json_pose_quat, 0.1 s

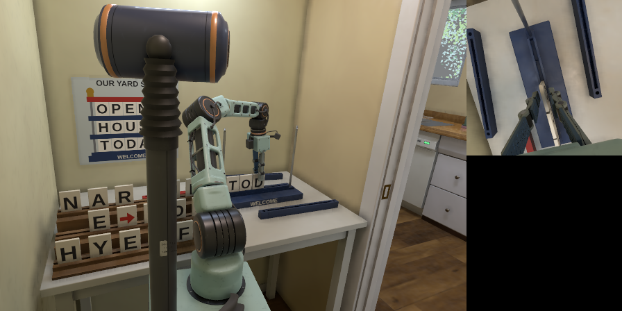R 543 -294 114, 2 -11 -99, -99 -15 -1, 24. Base. Camera -584 154 572, 92 -27 -30, -26 -96 6
{"arm": {"position": [0.543, -0.294, 0.114], "rotation": [0.034, 0.756, -0.652, 0.044], "gripper": 0.024}, "base": [0.000, 0.000, 0.000]}

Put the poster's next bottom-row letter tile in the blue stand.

{"arm": {"position": [0.541, -0.291, 0.149], "rotation": [0.034, 0.756, -0.652, 0.045]}}
